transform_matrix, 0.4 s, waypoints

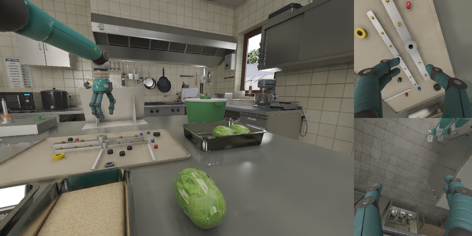R 385 -456 444, 0 0 -100, 0 100 0, 126, tips 0 -75 146, 12 74 147, -12 74 147. L 396 729 143, 5 7 -100, 84 54 8, 54, tips 0 36 146, 12 -35 146, -12 -35 147. Base. Head 45 10. Camera 174 66 231, 70 70 -17, 71 -71 0
right matrix: -1.000 0.000 -0.003 0.385 0.000 1.000 -0.001 -0.456 0.003 -0.001 -1.000 0.444; gripper: 0.126; thumb: 0.000 -0.075 0.146; index: 0.012 0.074 0.147; middle: -0.012 0.074 0.147
left matrix: -0.547 0.836 0.048 0.396 0.837 0.544 0.066 0.729 0.030 0.076 -0.997 0.143; gripper: 0.054; thumb: 0.000 0.036 0.146; index: 0.012 -0.035 0.146; middle: -0.012 -0.035 0.147
base: 0.000 0.000 0.000
head: 0.784 0.175

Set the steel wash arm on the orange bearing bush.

right matrix: -1.000 0.000 -0.003 0.385 0.000 1.000 -0.002 -0.456 0.003 -0.002 -1.000 0.444
left matrix: -0.869 0.491 0.062 0.384 0.494 0.866 0.079 0.754 -0.014 0.099 -0.995 0.084
